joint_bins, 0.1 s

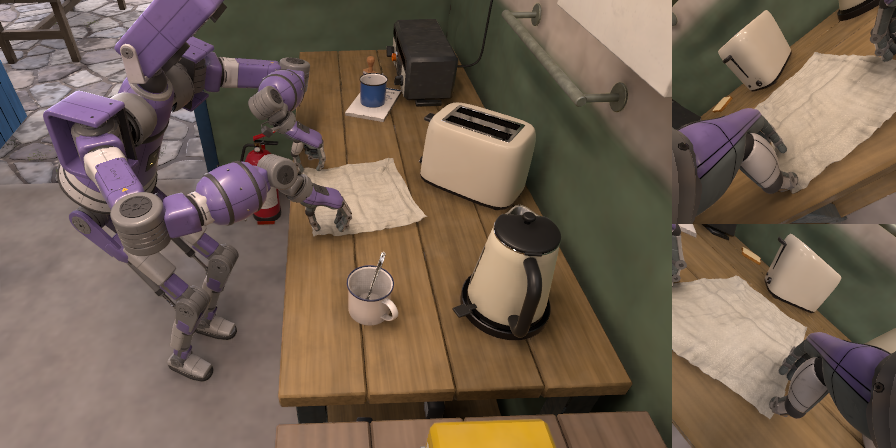R joints 117 44 -86 102 69 -55 27, 585 -81 895, 3 2 -100, 81 59 4, 36, tips 15 21 124, 21 73 125, 4 72 125, -13 73 122. L joints 104 44 -74 134 46 -111 99, 457 135 894, -1 0 -100, -93 -37 1, 20, tips 15 -22 124, 16 -71 125, 6 -43 75, -10 -40 66. Torso joints 340. Camera 905 -933 1691, -25 71 -66, 95 32 -2

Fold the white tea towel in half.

127 128 128 128 127 129 128 96 128 128 128 128 128 128 128 128 128 128 128 128 127 129 128 128 127 129 128 54 128 128 128 128 128 128 128 128 128 128 128 128 128
